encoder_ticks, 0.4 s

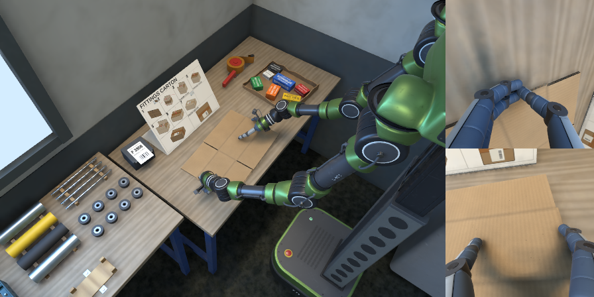R joints -5 17 44 72 -45 30, 643 -92 28, 64 9 -77, 6 -100 -6, 126, tips 0 -72 145, 12 70 147, -12 83 141. L joints 18 12 52 78 -28 89, 611 307 18, 35 -10 -93, 91 -20 37, 0, tips 0 4 144, 12 -4 146, -12 -6 146. Torso joints 782. Base. Camera 95 846 1368, 35 -46 -82, -79 -61 1
1989,2241,2543,2862,1541,2387,126,0,-72,145,12,70,147,-12,83,141,2250,2182,2642,2935,1730,3058,0,0,4,144,12,-4,146,-12,-6,146,782,0,0,2048

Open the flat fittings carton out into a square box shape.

1983,2201,2659,2797,1516,2487,117,0,-72,145,12,70,147,-12,60,150,2248,2182,2641,2938,1729,3059,0,0,3,144,12,-3,145,-12,-3,145,782,0,0,2048
